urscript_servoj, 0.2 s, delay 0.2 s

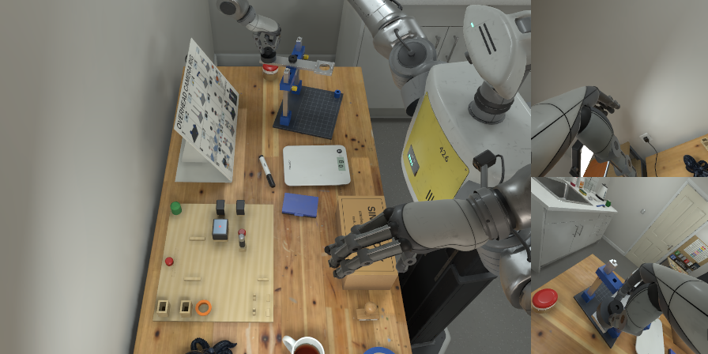R joints 65 95 -97 64 -74 104 -18, 366 -697 251, -4 2 -100, -99 9 4, 12, tips 15 30 134, 21 67 135, 7 49 68, -11 46 60. L joints 62 107 4 133 -87 87 -122, 385 287 659, 49 3 -87, -87 -1 -49, 104, tips 9 10 133, 25 -112 135, 6 -113 135, -11 -113 131. Torso joints 924. Base. Camera 571 540 1229, -9 -58 -81, -99 16 0
servoj([1.1389, 1.6594, -1.6872, 1.1189, -1.2898, 1.8069, -0.3149]) # right
rq_move(227) # right
set_thumb([0.015, 0.030, 0.134]) # right
set_index([0.021, 0.067, 0.135]) # right
set_middle([0.007, 0.049, 0.068]) # right
set_ring([-0.011, 0.046, 0.060]) # right
servoj([1.0903, 1.8594, 0.0781, 2.3155, -1.5152, 1.5212, -2.1335]) # left
rq_move(0) # left
set_thumb([0.009, 0.010, 0.133]) # left
set_index([0.025, -0.112, 0.135]) # left
set_middle([0.006, -0.113, 0.135]) # left
set_ring([-0.011, -0.113, 0.131]) # left
set_torso([0.924])
set_base([0.000, 0.000, 0.0000])

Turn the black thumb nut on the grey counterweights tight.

servoj([1.1273, 1.6548, -1.6847, 1.0915, -1.2540, 1.8120, -0.2801]) # right
rq_move(255) # right
set_thumb([0.020, 0.062, 0.122]) # right
set_index([0.021, 0.040, 0.123]) # right
set_ring([-0.011, 0.046, 0.061]) # right
servoj([1.1009, 1.8731, 0.0598, 2.3165, -1.5102, 1.5068, -2.1332]) # left
set_base([0.000, 0.000, -0.0003])
